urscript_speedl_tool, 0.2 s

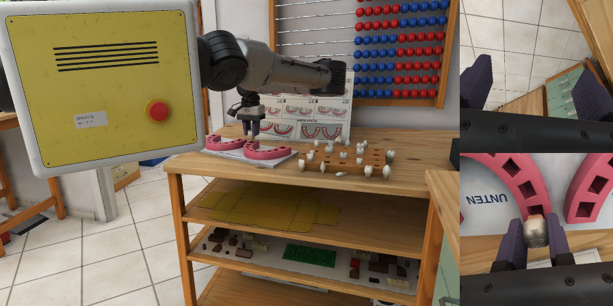R 62 335 1215, 0 100 0, -83 0 56, 26. L -403 55 1046, 0 100 0, 93 0 36, 94. Base. Camera 1196, -2 32 95, 100 6 0

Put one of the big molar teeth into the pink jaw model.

speedl(in_tool([0.005, 0.002, 0.038, 0.00, 0.00, 0.00]), a=5) # right
rq_move(207) # right
speedl(in_tool([0.000, 0.000, 0.000, 0.00, 0.00, 0.00]), a=5) # left
rq_move(0) # left
set_base([0.000, 0.000, 0.00])
